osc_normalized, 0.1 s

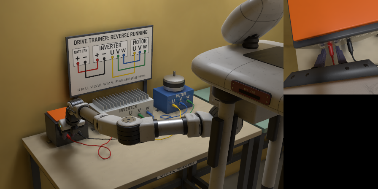R 872 363 60, 50 -1 -87, -1 -100 0, 32. Base. Camera -596 982 942, 75 -53 -39, -58 -82 1

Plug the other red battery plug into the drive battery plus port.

[-0.019, -0.002, 0.051, 0.000, 0.000, 0.000, 0.41, -0.002, 0.000, 0.001]
